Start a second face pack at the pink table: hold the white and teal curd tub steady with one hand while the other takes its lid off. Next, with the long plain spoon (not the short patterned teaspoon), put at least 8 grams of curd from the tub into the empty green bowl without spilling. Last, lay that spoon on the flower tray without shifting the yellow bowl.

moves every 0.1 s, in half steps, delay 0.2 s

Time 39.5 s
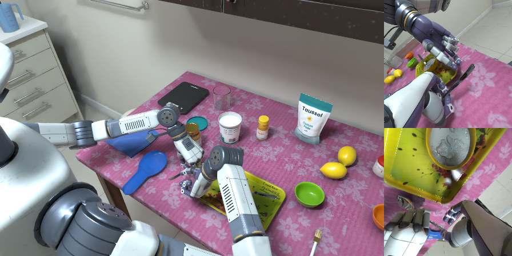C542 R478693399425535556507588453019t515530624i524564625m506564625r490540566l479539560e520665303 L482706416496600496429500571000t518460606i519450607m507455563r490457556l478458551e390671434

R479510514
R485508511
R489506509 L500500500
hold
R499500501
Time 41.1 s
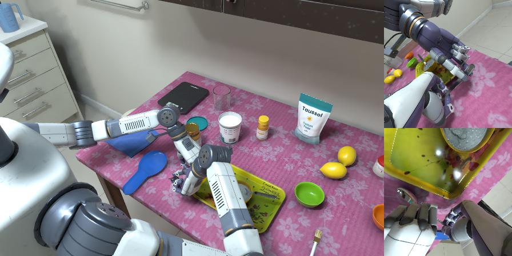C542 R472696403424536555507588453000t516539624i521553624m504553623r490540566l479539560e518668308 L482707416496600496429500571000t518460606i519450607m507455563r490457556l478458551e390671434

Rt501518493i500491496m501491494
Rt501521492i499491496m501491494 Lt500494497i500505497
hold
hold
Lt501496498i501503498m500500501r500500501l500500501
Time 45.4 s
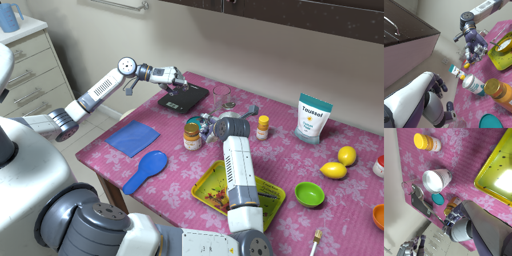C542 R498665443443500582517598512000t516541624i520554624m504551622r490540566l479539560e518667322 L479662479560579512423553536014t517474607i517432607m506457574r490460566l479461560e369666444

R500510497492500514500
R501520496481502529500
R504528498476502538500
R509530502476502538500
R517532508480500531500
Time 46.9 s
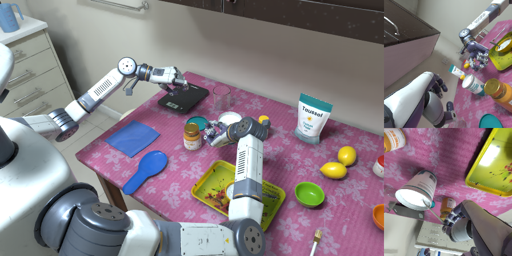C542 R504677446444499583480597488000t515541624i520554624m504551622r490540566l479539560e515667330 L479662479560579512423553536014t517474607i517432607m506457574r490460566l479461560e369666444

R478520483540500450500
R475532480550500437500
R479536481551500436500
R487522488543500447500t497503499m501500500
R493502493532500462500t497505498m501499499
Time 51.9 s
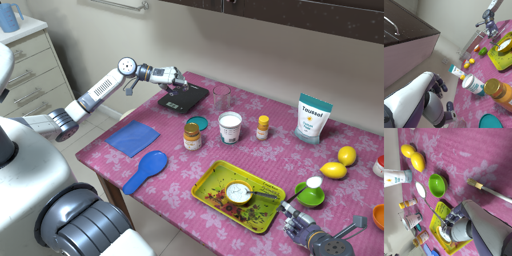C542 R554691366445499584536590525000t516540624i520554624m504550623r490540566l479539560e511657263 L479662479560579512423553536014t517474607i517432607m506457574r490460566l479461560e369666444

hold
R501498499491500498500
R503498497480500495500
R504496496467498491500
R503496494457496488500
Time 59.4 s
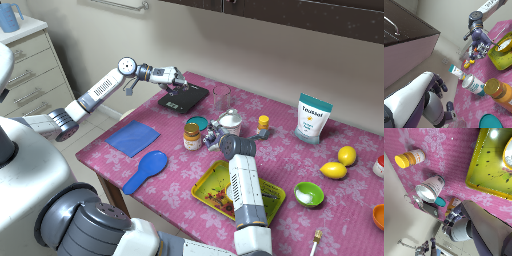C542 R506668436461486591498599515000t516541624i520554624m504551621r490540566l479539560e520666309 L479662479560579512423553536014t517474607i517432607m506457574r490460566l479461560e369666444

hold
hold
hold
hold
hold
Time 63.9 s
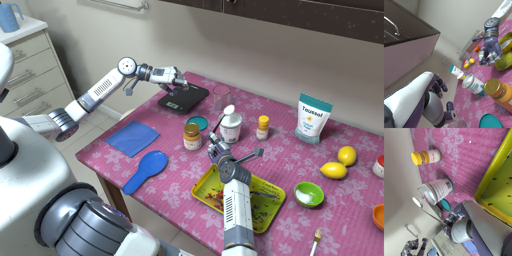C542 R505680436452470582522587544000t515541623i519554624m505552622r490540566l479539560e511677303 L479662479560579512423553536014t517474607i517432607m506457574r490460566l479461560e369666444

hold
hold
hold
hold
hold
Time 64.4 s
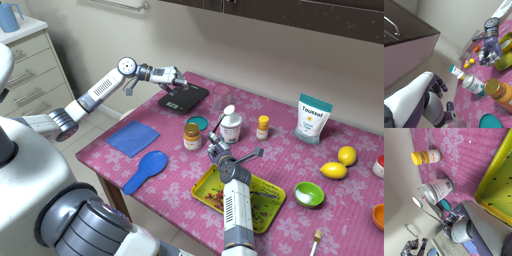C542 R505680436452470582522587544000t515541623i519554624m505552622r490540566l479539560e511677303 L479662479560579512423553536014t517474607i517432607m506457574r490460566l479461560e369666444

hold
hold
hold
hold
hold
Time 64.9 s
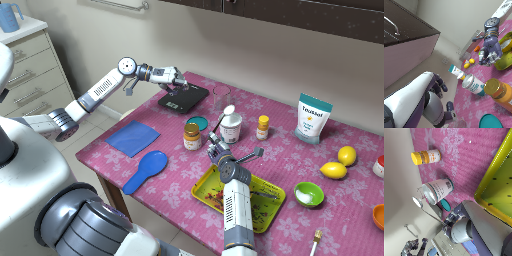C542 R505680436452470582522587544000t515541623i519554624m505552622r490540566l479539560e511677303 L479662479560579512423553536014t517474607i517432607m506457574r490460566l479461560e369666444

R500498500
R499496501494502503500
R500490500489504506500
R508476488488504508500
R519462474488506510500
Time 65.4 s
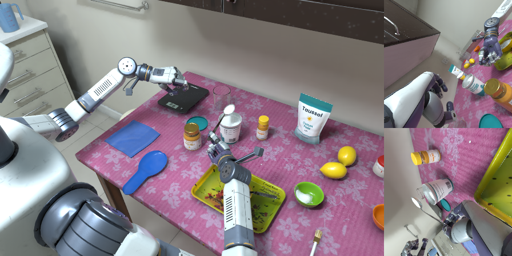C542 R505679436453471584521588542000t515541623i519554624m505552622r490540566l479539560e512675303 L479662479560579512423553536014t517474607i517432607m506457574r490460566l479461560e369666444

R533448455492506506500
R543442439496504502500e532450442
R551450427499504501500
R556462421501504501500
R560474417500504500500
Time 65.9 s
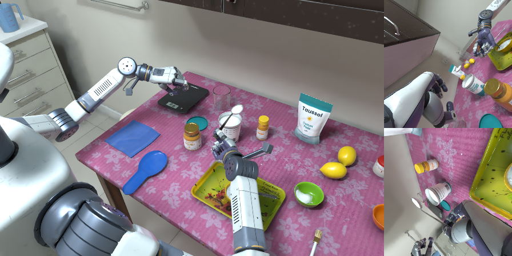C542 R513668425459476588518592534000t515541623i519554624m505552622r490540566l479539560e519665291 L479662479560579512423553536014t517474607i517432607m506457574r490460566l479461560e369666444

R560484417501504499500
R560490417501506499500
R562496415
R562498415501504501500
R563504414501506501500
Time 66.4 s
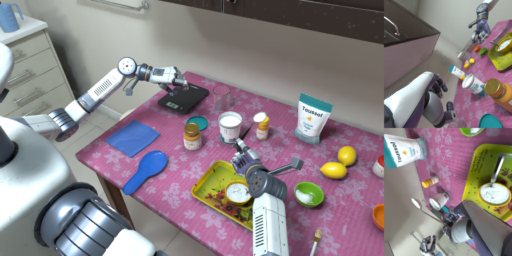C542 R528663404463476590519593533000t515541623i519554624m505552622r490540566l479539560e518653271 L479662479560579512423553536014t517474607i517432607m506457574r490460566l479461560e369666444

R562508415500506500500
R560512417501506499500
R559520418
R558532420500504500500
R554546427500506500500
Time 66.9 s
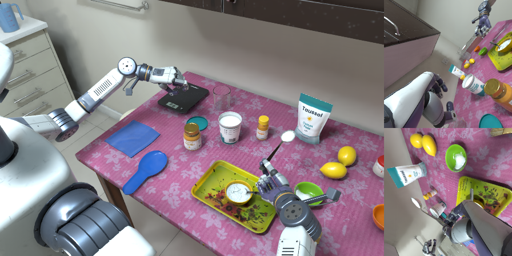C542 R544665382467476591521592532000t515541623i519554624m505552622r490540566l479539560e511649258 L479662479560579512423553536014t517474607i517432607m506457574r490460566l479461560e369666444

R548558433
R539562446501504501500
R527558462
R513550482
R504538496
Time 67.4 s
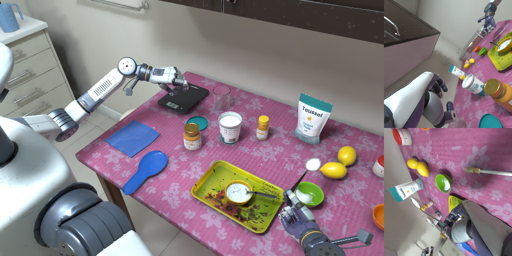C542 R557677364471475592521593531000t515541623i519554624m505552622r490540566l479539560e504658256 L479662478560579512423553536014t517474607i517432607m506457574r490460566l479461560e369666444

R500520500
hold
hold
R500500500
hold
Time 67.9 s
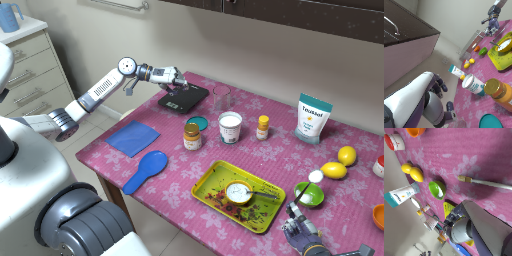C542 R558684363471475592521592532000t515541623i519554624m505552622r490540566l479539560e503661257 L479662479560579512423553536014t517474607i517432607m506457574r490460566l479461560e369666444

R500500500496500502500
R500498500489502509500
R499496499481502518500
R499492499476500526500
R500492500470500532500
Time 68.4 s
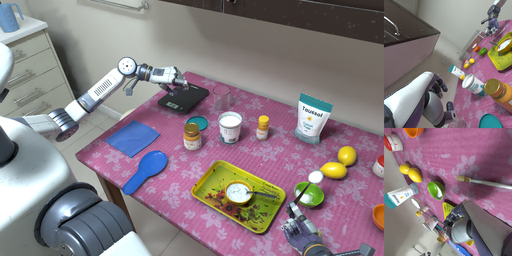C542 R558684363473479594517595526000t515541623i519554624m505552622r490540566l479539560e505656256 L479662479560579512423553536014t517474607i517432607m506457574r490460566l479461560e369666444

R503492503467500532500
R504490504467500532500
R507488507467500532500
R512482511467500532500
R516474515467500532500e532506551
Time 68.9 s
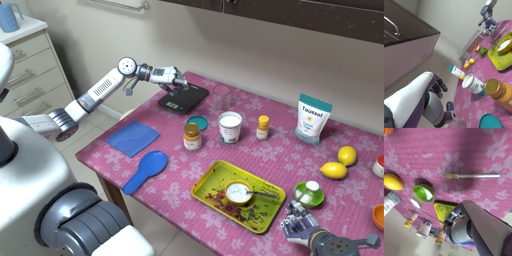C542 R558683364476498597489599499000t515541623i519554624m505552622r490540566l479539560e517639259 L479662479560579512423553536014t517474607i517432607m506457574r490460566l479461560e369666444

R521466519466500534500e529524562
R522462523466500534500e532530578
R524460527467500532500
R525462531467500532500
R524468530470500530500
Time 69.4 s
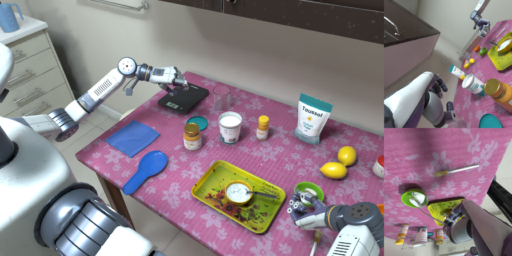C542 R563676367474520595460587471000t515541623i519554624m505552623r490540566l479539560e525643276 L479662478560579512423553536014t517474607i517432607m506457574r490460566l479461560e369666444

R521474525477500522500
R512484516486500515500
hold
hold
hold
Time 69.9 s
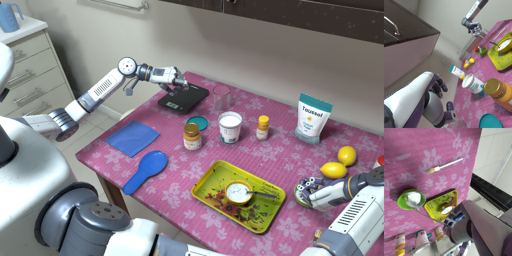C542 R568670373469533589443569455000t514541622i519554624m505553623r490540566l479539560e530643295 L479662479560579512423553536014t517474607i517432607m506457574r490460566l479461560e369666444

hold
hold
hold
hold
hold
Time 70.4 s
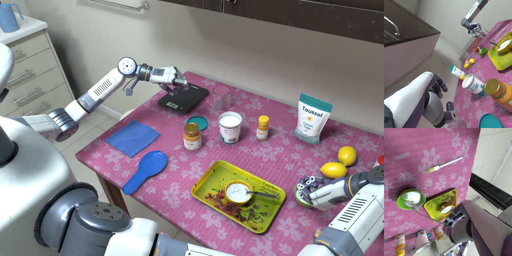C542 R568670373469533589443569455000t514541622i519554624m505553623r490540566l479539560e530643294 L479662479560579512423553536014t517474607i517432607m506457574r490460566l479461560e369666444

hold
R494510495507500493500
R484526482522500479500
R475538471533500468500
R470540467537500463500
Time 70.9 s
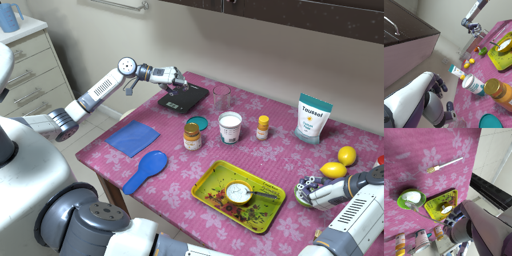C542 R567672372470531590446573458000t514541622i519554624m505553623r490540566l479539560e529644288 L479662479560579512423553536014t517474607i517432607m506457574r490460566l479461560e369666444

R473534473537500463500
R479528478535498465500
R482526481535498465500
R481526482535500465500
R484522485543500456500
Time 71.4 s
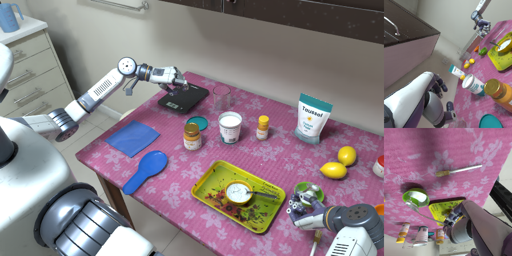C542 R561680366476509597473595484000t514541622i519554624m505553623r490540566l479539560e520640264 L479662479560579512423553536014t517474607i517432607m506457574r490460566l479461560e369666444

R488516489553500445500
R495510490543502456500
hold
R501500499505500494500
hold
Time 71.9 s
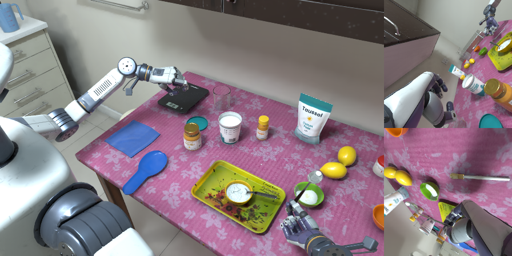C542 R558683363475483595511597520000t514541622i519554624m505553623r490540566l479539560e507653255 L479662478560579512423553536014t517474607i517432607m506457574r490460566l479461560e369666444

hold
hold
hold
hold
hold
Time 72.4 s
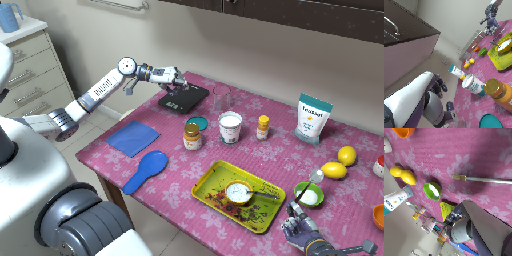C542 R558683363474483595511597521000t514541622i519554624m505553623r490540566l479539560e507653256 L479662478560579512423553536014t517474607i517432607m506457574r490460566l479461560e369666444

hold
hold
hold
hold
hold
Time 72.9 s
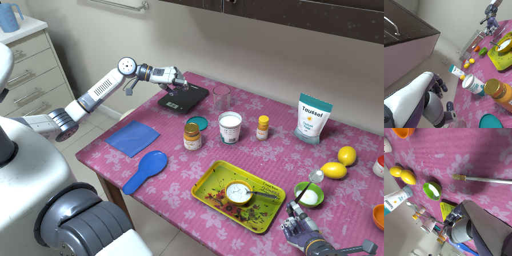C542 R558683363474483595511597521000t514541622i519554624m505553623r490540566l479539560e507653256 L479662479560579512423553536014t517474607i517432607m506457574r490460566l479461560e369666444

hold
hold
hold
hold
hold
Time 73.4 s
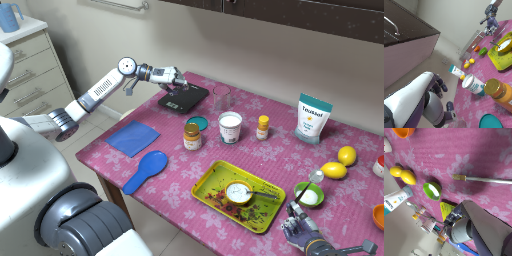C542 R558683363474483595511597521000t514541622i519554624m505553623r490540566l479539560e507653256 L479662479560579512423553536014t517474607i517432607m506457574r490460566l479461560e369666444

R490484505
R478472509497498503500
R450474522493496505500
R425486531489494506500e511458485
R410492539488492508500
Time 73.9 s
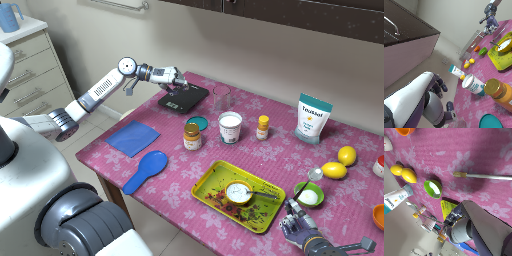C542 R555680364474484595510598520000t514541622i519554624m505553623r490540566l479539560e507649254 L479662478560579512423553536014t517474607i517432607m506457574r490460566l479461560e369666444

R408494541488492508500
R410496539488492508500
R410498539488492508500
R408500541488492508500
R410502539486492509500e538452530
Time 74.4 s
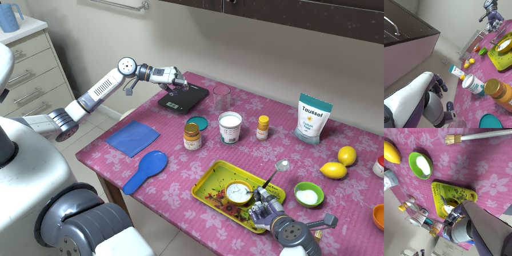C542 R531678374468492595502600509000t514541622i519554624m505553623r490540566l479539560e513638253 L479662479560579512423553536014t517474607i517432607m506457574r490460566l479461560e369666444

R410502539486492509500e522502529
R412504539486492509500e505554529
R411508541483492509500e502578537
R414514540481492509500
R436528534478492507500
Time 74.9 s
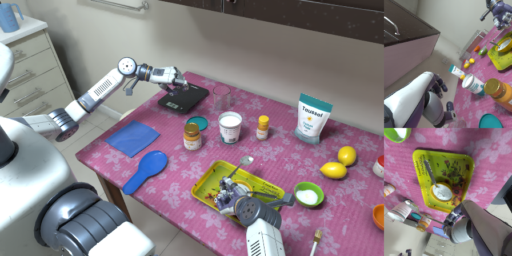C542 R508679385462501593494600497000t514541622i519554624m505553623r490540566l479539560e518641262 L479662479560579512423553536014t517474607i517432607m506457574r490460566l479461560e369666444

R461542524476492505500
R484550515479494502500
R496548507486496501500
R501538501490496499500
R501530499493496496500
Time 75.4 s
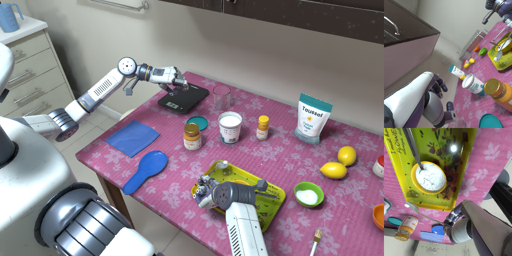C542 R496689391456516589490597478000t514542622i519554624m505553623r490540566l479539560e518656273 L479662479560579512423553536014t517474607i517432607m506457574r490460566l479461560e369666444

R501522499494492483500
R501518496495488471500
R500514494494486462500
R498512496493486461500
R498512496491486462500
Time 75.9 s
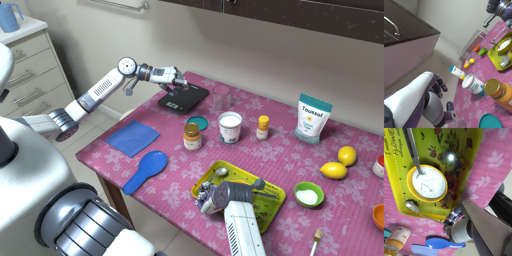C542 R496697391453528584506596471000t514542622i519554624m505553623r490540566l479539560e518657276 L479662479560579512423553536014t517474607i517432607m506457574r490460566l479461560e369666444

R499510499490486464500
R499508499492490471500
R500504500495492479500
R499502499498496487500
hold
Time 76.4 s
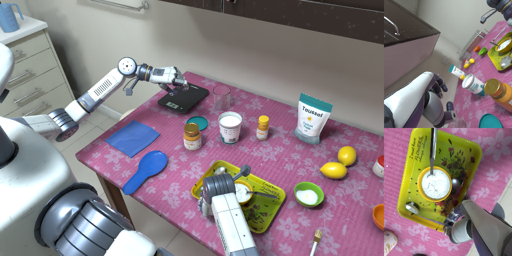C542 R496700390456548576538587467000t514542622i519554624m505553623r490540566l479539560e519659281 L479662479560579512423553536014t517474607i517432607m506457574r490460566l479461560e369666444

hold
hold
hold
hold
hold
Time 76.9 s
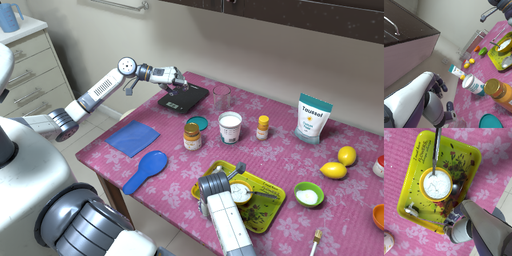C542 R496700389457550575541585467000t514542622i519554624m505553623r490540566l479539560e519659281 L479662479560579512423553536014t517474607i517432607m506457574r490460566l479461560e369666444

hold
hold
hold
hold
Rt500502501m500497499
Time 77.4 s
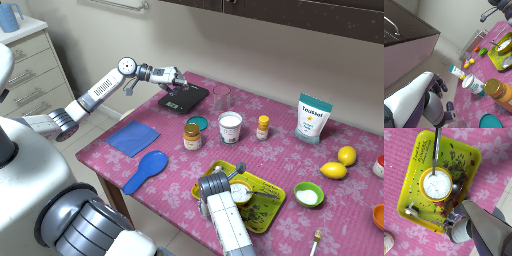C542 R496700389457550575541585467000t514542622i519554624m505553623r490540566l479539560e519659281 L479662479560579512423553536014t517474607i517432607m506457574r490460566l479461560e369666444

Rt500501500i500495498m500499499
Rt500500499i500501500m500501500
Rt501500499i500504501m500504501
Rt501498499i499506501m500506501
Rt501487500i500514501m500513501
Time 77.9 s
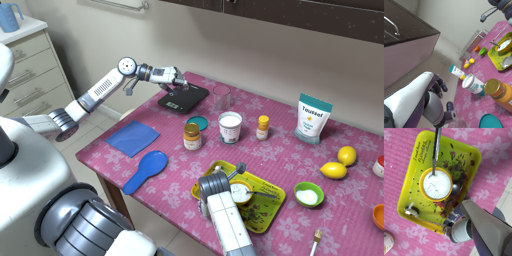C542 R496700389457550575541585467000t513539623i519554623m505553623r490540566l479539560e519659281 L479662479560579512423553536014t517474607i517432607m506457574r490460566l479461560e369666444

Rt501485501i502515501m501514502
Rm501516502
Ri503504500m502516502
Rt500497501i503500500m502515502
Rm502516502
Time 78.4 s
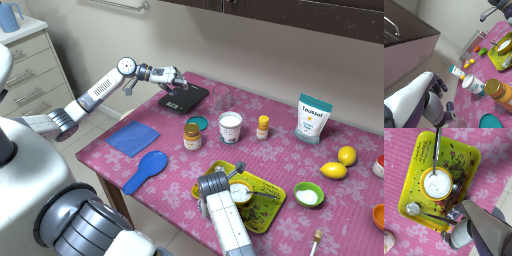C542 R495699390457550575542585467026t515525624i520571625m505563623r490540566l479539560e519659281 L479662478560579512423553536014t517474607i517432607m506457574r490460566l479461560e369666444

R503508500495496490500m502516503
R503508500488490475500m502517502
R500506503482486464500m501517503
R497502503481486458500
R494498503483486457500
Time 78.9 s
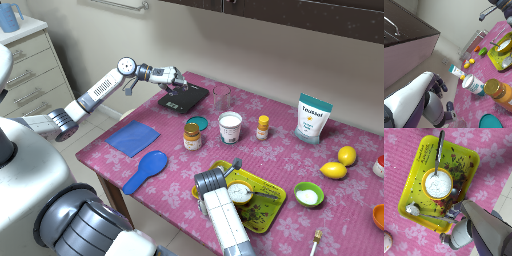C542 R496700390461559570553577464033t514523624i523570625m508572625r490540566l479539560e520661287 L479662478560579512423553536014t517474607i517432607m506457574r490460566l479461560e369666444

R494494503481486458500m499495500
R499488499486490468500m499489499
R505478488m499489499
R512464475m499493499
R518450465500500503500e520460469
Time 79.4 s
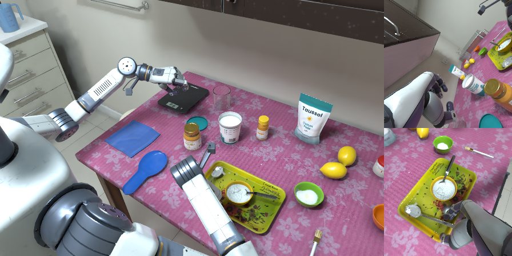C542 R496699389477579556578550462034t514523624i523570625m507575626r490540566l479539560e521664298 L479662479560579512423553536014t517474607i517432607m506457574r490460566l479461560e369666444

R525444464503502506500e522448458
R531442466505504510500
R537442469505504513500
R540442469506504514500
R534450472505504513500
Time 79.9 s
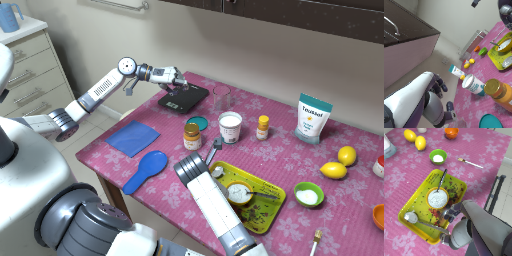C542 R502685381474577559575554461032t514523624i523570625m506571625r490540566l479539560e525652287 L479662479560579512423553536014t517474607i517432607m506457574r490460566l479461560e369666444

R527460479505502510500
R516476488503502506500
hold
hold
R501500501
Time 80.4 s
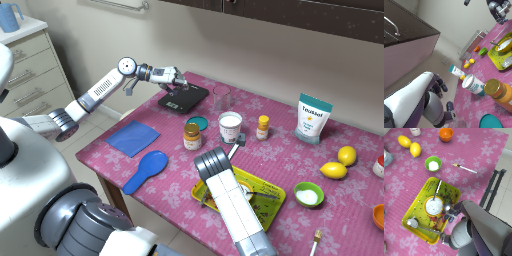C542 R508675375470572562569562462032t514523624i523570625m506571625r490540566l479539560e526641278 L479662478560579512423553536014t517474607i517432607m506457574r490460566l479461560e369666444

hold
R500500500
hold
hold
hold
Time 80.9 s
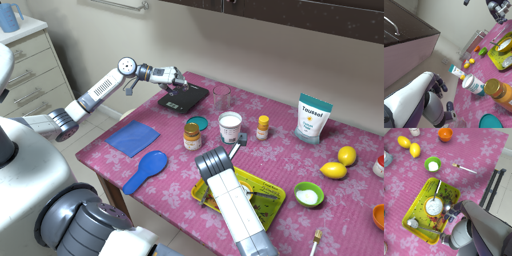C542 R509675375470572562569562462032t514523624i523570625m506571625r490540566l479539560e526642278 L479662479560579512423553536014t517474607i517432607m506457574r490460566l479461560e369666444

hold
hold
hold
hold
hold
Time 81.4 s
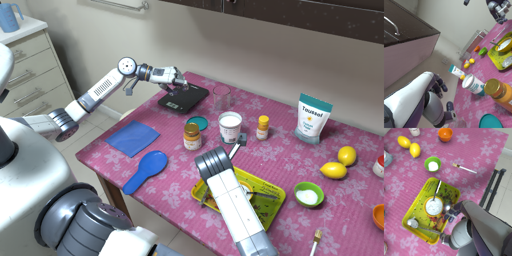C542 R508675375470572562569562462032t514523624i523570625m506571625r490540566l479539560e526642278 L479662479560579512423553536014t517474607i517432607m506457574r490460566l479461560e369666444

hold
hold
hold
hold
hold
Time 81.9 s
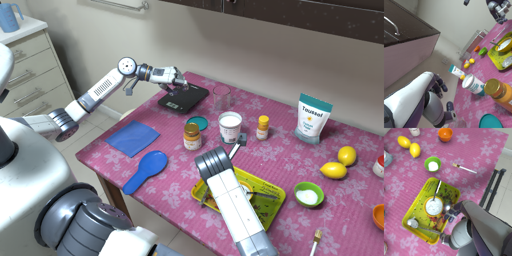C542 R508675375470572562569562462032t514523624i523570625m506571625r490540566l479539560e526642278 L479662479560579512423553536014t517474607i517432607m506457574r490460566l479461560e369666444

done
